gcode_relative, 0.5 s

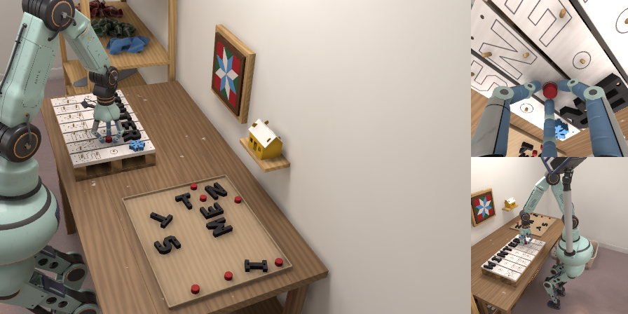R 284 193 94, 0 0 -100, 97 23 0, 32, tips 0 -24 147, 22 12 147, -21 12 146. Base. Camera -41 -1250 1077, 42 70 -58, 88 -46 9

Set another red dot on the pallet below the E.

G91 G1 X6.7 Y-29.9 Z38.4 A0.0 B0.0 C0.0 S32.5
